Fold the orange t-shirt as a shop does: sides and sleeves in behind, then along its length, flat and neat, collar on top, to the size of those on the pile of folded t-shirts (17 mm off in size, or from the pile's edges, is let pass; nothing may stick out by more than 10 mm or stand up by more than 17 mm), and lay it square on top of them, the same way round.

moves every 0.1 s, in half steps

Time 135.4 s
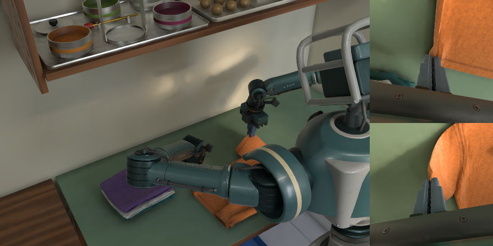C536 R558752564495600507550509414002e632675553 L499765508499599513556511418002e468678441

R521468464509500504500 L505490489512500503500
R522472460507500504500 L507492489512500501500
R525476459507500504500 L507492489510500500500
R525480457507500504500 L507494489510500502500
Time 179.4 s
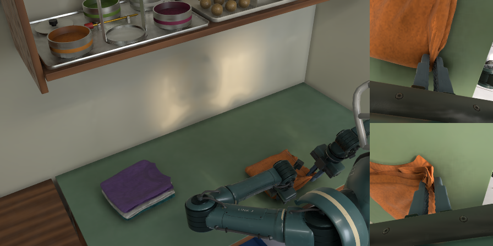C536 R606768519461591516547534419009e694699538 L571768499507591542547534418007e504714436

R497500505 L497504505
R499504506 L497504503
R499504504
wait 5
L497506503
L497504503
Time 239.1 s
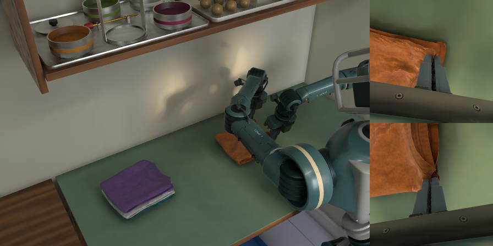C536 R578755562484596522587503549003e658688565 L559755596493599511587500549003e536698520

R471470485503500497500 L473470485
R475476485501500496500 L475474485
R480482489501500496500 L480480489
R487488493 L485488492
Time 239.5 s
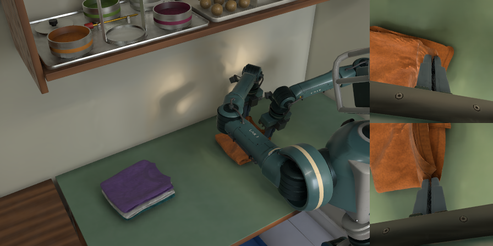C536 R572750559487596523587500549003e652685563 L554750593493599511587500549003e530695517

R491492496 L491492496
L497496497
R498500500
R500500500500500498500 L500500500
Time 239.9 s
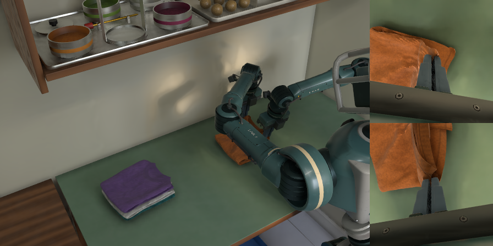C536 R571749559487596523587500549003e651684562 L552748592493599511587500549003e529695516

hold
hold
hold
R504504501500500502500 L503504503
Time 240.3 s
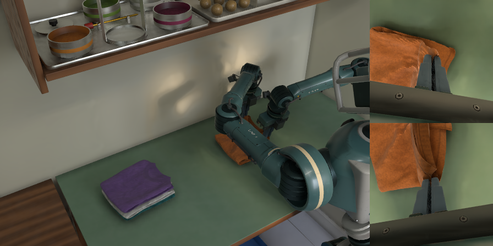C536 R571749559488596524587499549003e650684562 L552748592493599511587500549003e529695516

R507506504499500504500 L509506504
R515514508499500506500 L515512508
R522520512496500507500 L520520511500500502500
R528526513496500509500 L525526515497500503500
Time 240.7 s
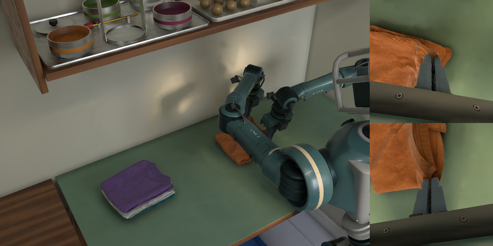C536 R575752561483596522587504549003e655686564 L556752594493599511587501549003e532696518

R529528515496498509500 L531530516
R531532516495498511500 L531532518499500504500
R529534515493500511500 L529534517499500504500
R527536515493500511500 L527534515
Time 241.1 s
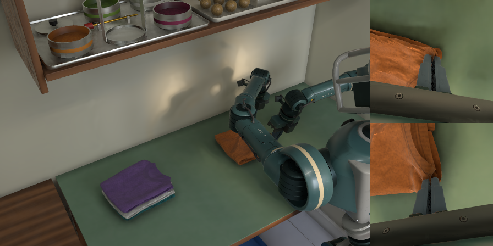C536 R581759564476595518586513549003e666691567 L562759598490599509587504549003e541699522

R525536515495500511500 L525534515500500502500
R524532512496500509500 L521530514499500504500
R518528509496500507500 L520528511
R513520507497500505500 L513520507500500502500
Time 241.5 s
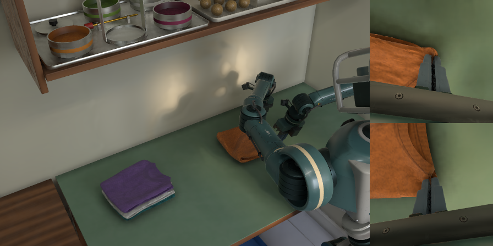C536 R585765566470594515585520549003e674696568 L566765600488599508587506549003e550703524

R507514504499500504508 L507512504
R507506504501500502500
R507502504503500503512 L502502500
R507498506
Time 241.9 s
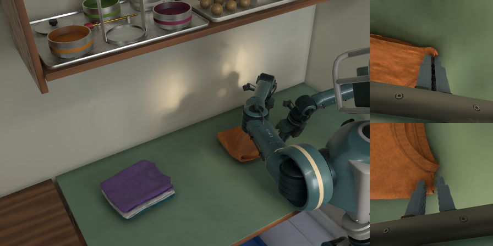C536 R587766567468593516585521549019e677698568 L567766601488599508587506549003e552704525

R509498506500502500503
R511494507501500496500
R512490509504500493504
R510478511507500487500
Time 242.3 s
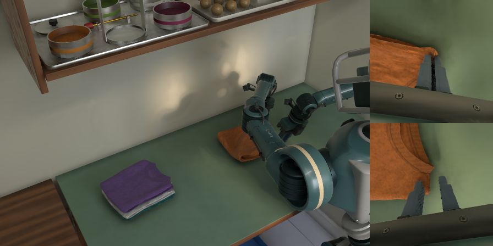C536 R589765569471594517585517549026e678696567 L567766601488599508587506549003e552704525

R501466511508500485503
R487464509508500485500
R480470507507500487500
R481482503507500489500
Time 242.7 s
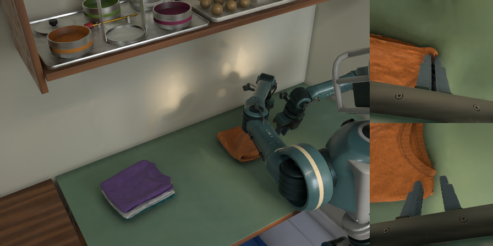C536 R587758571480595523586506550029e671691567 L567766601488599508587506549003e552704525

R485490501504500491500
R492498500
hold
hold
hold
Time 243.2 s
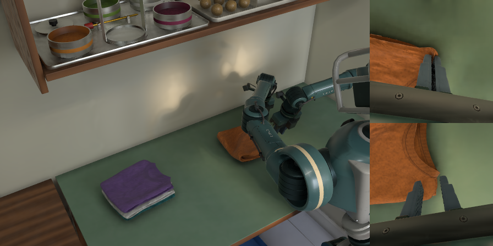C536 R585757571483596524587502550029e667689567 L567766601488599508587506549003e552704525

hold
R498504500500500498500
R497510497
R494520492
R492526490500502498500
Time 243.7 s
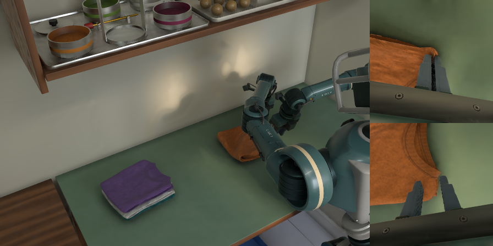C536 R584759570484596525587501550029e666690567 L567766601488599508587506549003e552704525

R490530489
R488528489499500498500e476508498
R492522492499500498500
R495514495
